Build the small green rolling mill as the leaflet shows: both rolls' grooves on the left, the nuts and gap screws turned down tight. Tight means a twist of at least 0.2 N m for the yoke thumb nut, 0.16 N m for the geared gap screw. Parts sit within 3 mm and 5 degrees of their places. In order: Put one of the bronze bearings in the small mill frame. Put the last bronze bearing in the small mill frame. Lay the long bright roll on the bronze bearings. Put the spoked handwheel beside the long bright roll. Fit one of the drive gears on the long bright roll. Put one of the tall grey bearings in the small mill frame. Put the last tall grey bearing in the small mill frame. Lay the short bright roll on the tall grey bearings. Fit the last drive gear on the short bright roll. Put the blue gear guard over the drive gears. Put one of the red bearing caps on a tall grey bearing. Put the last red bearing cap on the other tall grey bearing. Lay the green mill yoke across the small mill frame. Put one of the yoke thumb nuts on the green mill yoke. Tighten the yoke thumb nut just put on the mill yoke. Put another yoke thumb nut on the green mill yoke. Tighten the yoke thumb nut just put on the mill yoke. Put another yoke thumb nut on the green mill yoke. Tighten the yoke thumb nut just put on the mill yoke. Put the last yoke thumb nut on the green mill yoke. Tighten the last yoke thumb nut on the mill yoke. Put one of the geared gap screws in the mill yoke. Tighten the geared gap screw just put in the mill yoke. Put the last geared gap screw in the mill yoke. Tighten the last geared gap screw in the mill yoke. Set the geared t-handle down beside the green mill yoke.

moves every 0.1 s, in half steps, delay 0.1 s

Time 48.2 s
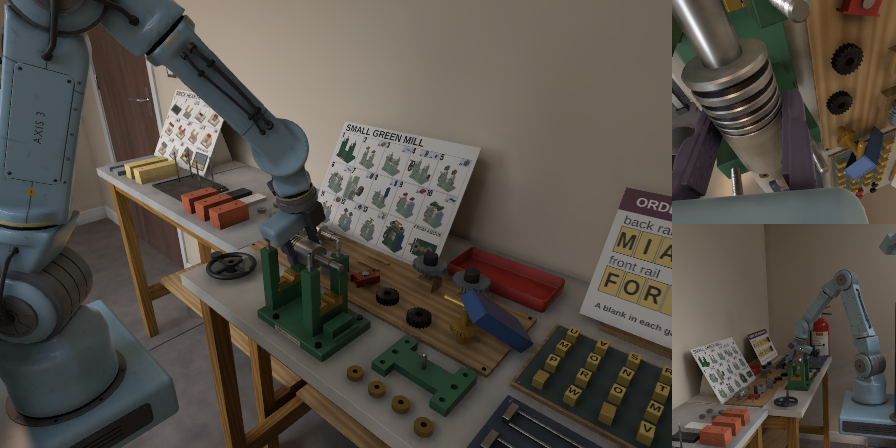C526 R489597422520596521568471567042e425493384

R499504498
R499504498
R497504500
R499504498
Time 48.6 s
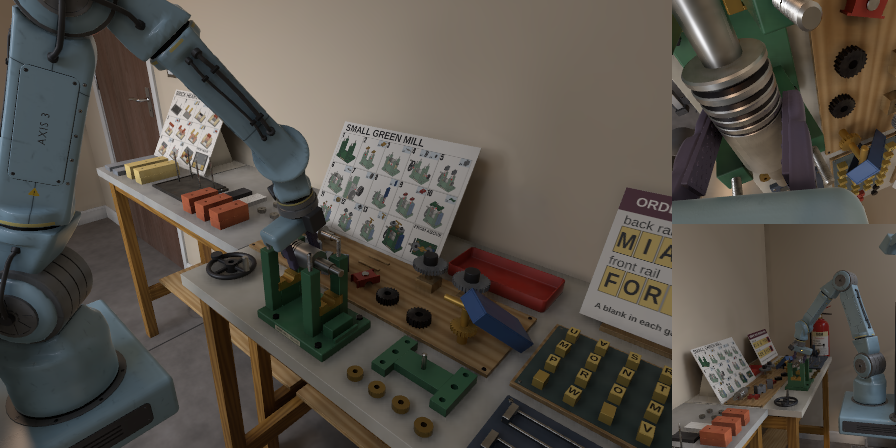C526 R489600422520596521568471567042e427493384

R499504498e511504494
R499504498498500501500e511504494
R499504498e507506499
R497504500e505504503
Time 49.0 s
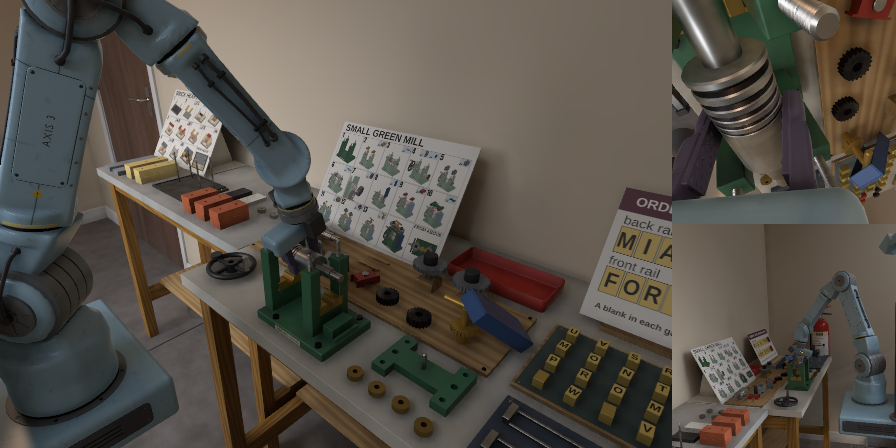C526 R489602422519596521568472567042e429494383

R499504498e505504503
R499504498e507504502
R499506498e507504502
R497504500e505504503
